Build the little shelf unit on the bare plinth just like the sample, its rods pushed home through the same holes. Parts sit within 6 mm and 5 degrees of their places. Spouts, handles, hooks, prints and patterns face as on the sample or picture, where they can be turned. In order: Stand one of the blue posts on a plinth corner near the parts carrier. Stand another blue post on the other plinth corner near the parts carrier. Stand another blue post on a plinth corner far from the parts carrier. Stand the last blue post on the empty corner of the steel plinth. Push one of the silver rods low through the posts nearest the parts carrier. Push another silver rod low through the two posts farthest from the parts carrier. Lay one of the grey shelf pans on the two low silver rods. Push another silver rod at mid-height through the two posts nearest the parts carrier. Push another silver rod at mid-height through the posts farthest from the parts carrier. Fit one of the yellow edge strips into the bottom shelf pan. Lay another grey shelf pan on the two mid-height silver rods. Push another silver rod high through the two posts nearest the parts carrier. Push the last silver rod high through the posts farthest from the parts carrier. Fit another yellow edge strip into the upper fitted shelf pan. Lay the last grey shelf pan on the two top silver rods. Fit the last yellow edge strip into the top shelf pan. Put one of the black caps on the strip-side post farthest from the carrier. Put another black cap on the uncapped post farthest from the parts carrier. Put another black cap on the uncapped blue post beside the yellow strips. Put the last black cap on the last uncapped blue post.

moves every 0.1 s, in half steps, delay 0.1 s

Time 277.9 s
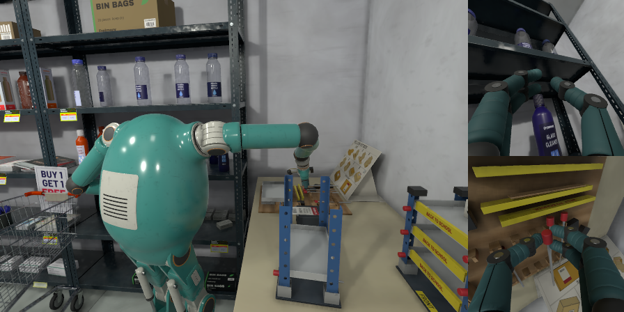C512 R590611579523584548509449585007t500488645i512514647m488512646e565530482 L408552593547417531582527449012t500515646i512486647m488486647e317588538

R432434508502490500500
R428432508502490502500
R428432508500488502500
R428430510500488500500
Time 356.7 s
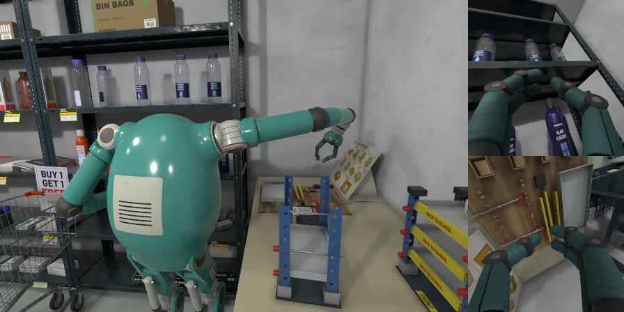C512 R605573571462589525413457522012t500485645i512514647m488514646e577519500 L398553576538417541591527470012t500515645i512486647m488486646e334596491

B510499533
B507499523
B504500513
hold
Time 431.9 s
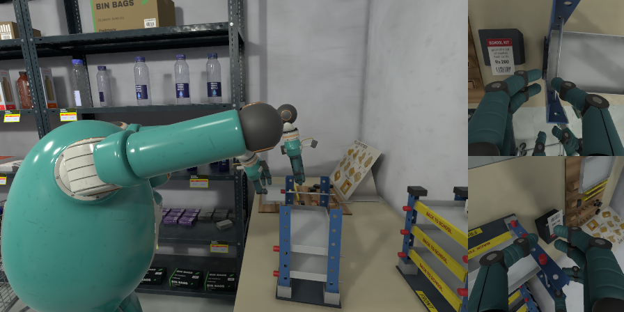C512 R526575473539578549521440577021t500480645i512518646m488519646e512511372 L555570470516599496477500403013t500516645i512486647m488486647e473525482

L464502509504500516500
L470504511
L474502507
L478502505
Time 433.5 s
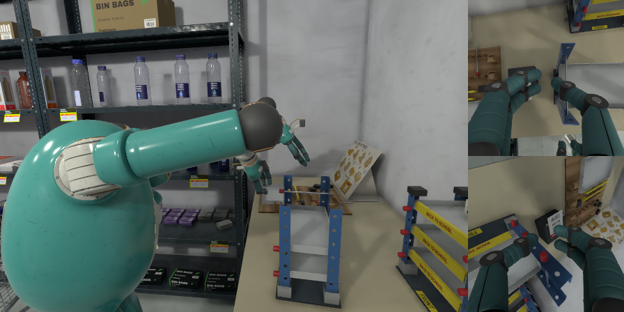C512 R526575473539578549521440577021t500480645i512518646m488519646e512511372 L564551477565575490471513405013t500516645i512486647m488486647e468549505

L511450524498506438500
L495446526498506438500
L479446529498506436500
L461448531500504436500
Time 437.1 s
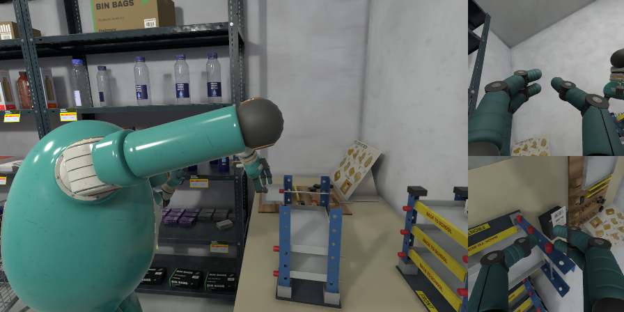C512 R526571466540580545525443578018t500482645i512517646m488518646e510506364 L452552510556417492528527408013t500516645i512486647m488486647e347603499

R494456418490512508500
R494454418490512508500i500502501m500501501
R494456418492512508500
R494458424492512508500
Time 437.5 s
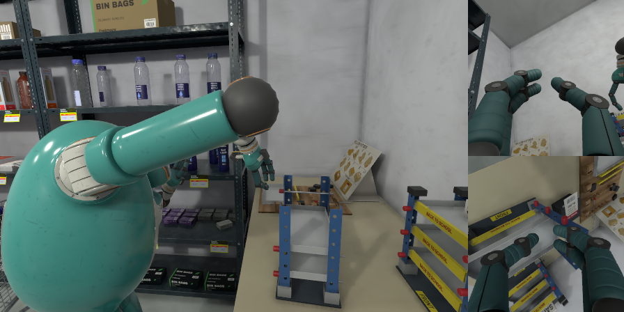C512 R525562448539585537536450579020t500481646i512518647m488518647e505499350 L452552510556417492528527408013t500516645i512486647m488486647e347603499

R496462430492512506500
R497472448494508504500e473478465
R499480466496506504500e481484478
R500490484
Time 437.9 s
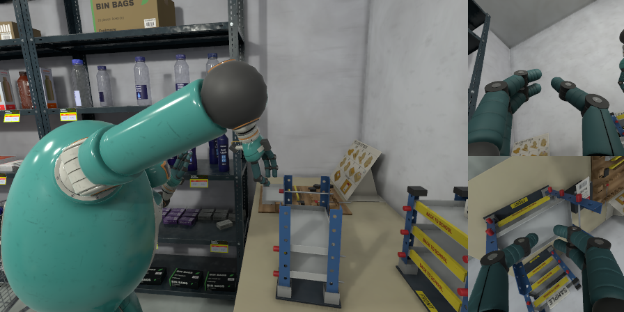C512 R524554434538587530543455578020t500481646i512518647m488518647e499495341 L452552510556417492528527408013t500516645i512486647m488486647e347602499

hold
L502498500
hold
B501500501
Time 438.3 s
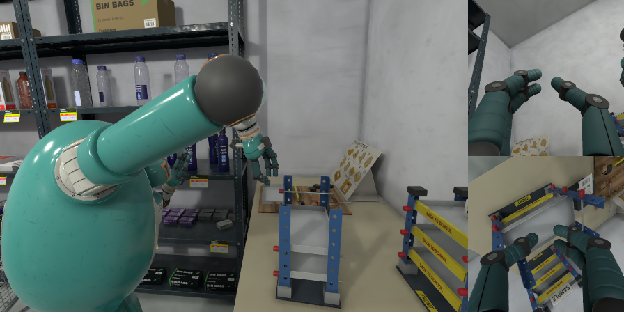C512 R525554433537588529544456578020t500481646i512518647m488518647e499495341 L452552510556417492528527408013t500516645i512486647m488486647e347603499

B504502506
B510506516
B517510528
R502502506498500500500 L502502506 B524514540
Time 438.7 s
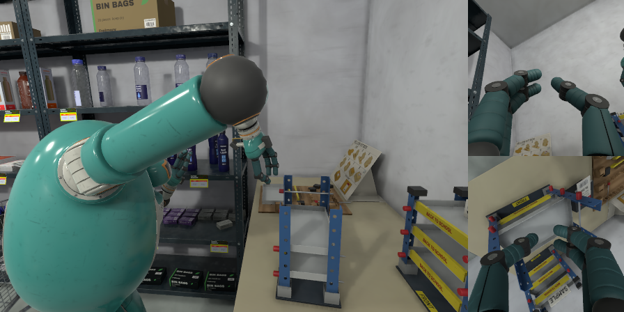C512 R526553439537588531542455579020t500481646i512518647m488518647e506495349 L451552513556417494531527409013t500516645i512486647m488486647e347603499

B530517550
B535520559
R502500502 B539524566
B542526571
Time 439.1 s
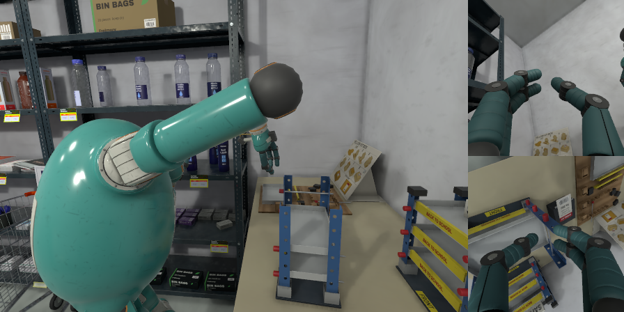C512 R532554470531588535528456585020t500481646i512518647m488518647e528495381 L447552532556418503545527415013t500516645i512486647m488486647e345603502

B545528576
B546528577
B546528577
B545528576
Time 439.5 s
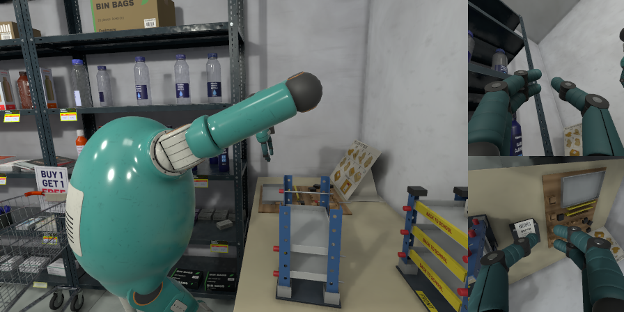C512 R533554517522588541508456589020t500481646i512518647m488518647e549495430 L435552558554418516563528427013t500516645i512486647m488486647e343602505

B542526571
B539524566
B535521560
B530518551
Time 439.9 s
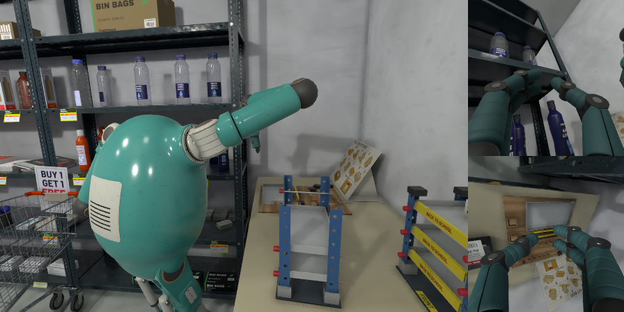C512 R523554559513588545489456589020t500481646i512518647m488518647e557495475 L419552579550418527577527442013t500516645i512486647m488486647e340602507

B524514541
B517510529
B511506518
hold
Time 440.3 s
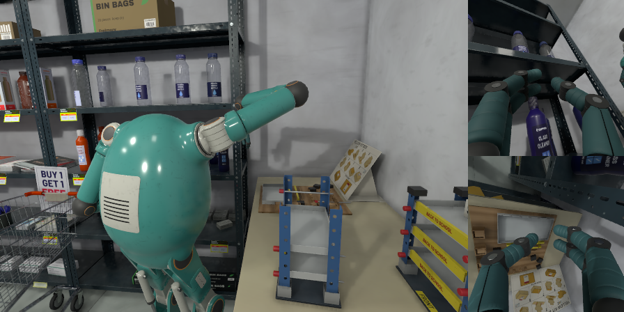C512 R514554581508588546479456588020t500481646i512518647m488518647e558495497 L409552588546418532583527451013t500516645i512486647m488486647e339602508

hold
hold
hold
hold
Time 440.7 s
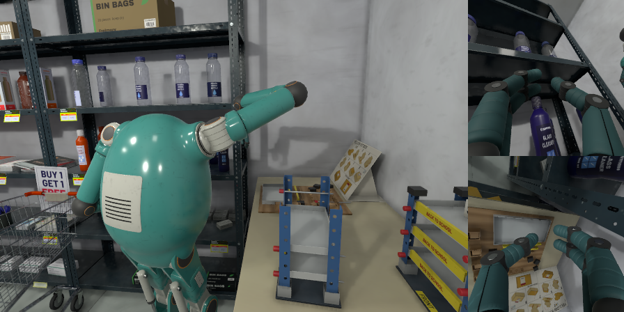C512 R514553581508588547479456587020t500481646i512518647m488518647e558495497 L409552587546417532583527452013t500516645i512486647m488486647e339603508

hold
hold
hold
R516510496498502500500
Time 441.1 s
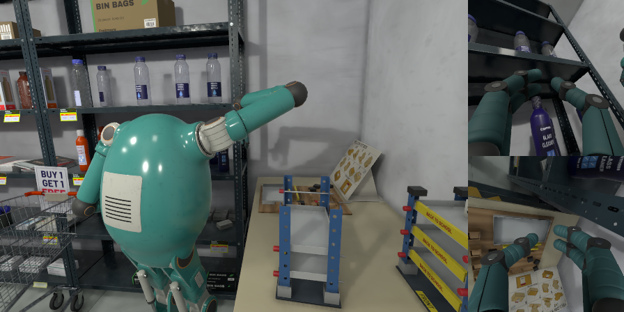C512 R514554581508588546479456587020t500481646i512518647m488518647e558495497 L409552588546417533583527452013t500516645i512486647m488486647e339603508

R534524493496504502500
R556540489492508504500
R574552484490512504500
R582558482490512502500
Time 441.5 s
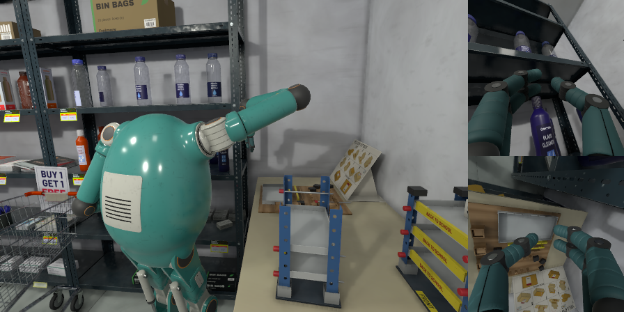C512 R525562579508591541485460591020t500481646i512518647m488518647e561500492 L409552588546417533583527452013t500516645i512486647m488486647e339603508

R588562480488512502500
R590562480488514504500e511522474
R588562482488514504500e509520480
R588562482488512502500e508520488
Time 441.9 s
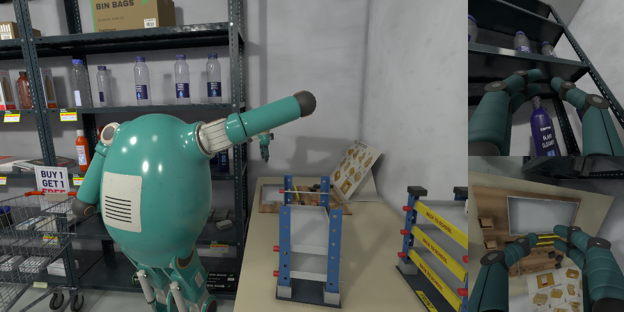C512 R544575575509594532495468595020t500481646i512518647m488518647e564505487 L409552588546417532583527452013t500516645i512486647m488486647e339602508

R588564480488512502500
R588562480488514504500
R588560480490514504500
R588560482490512502500
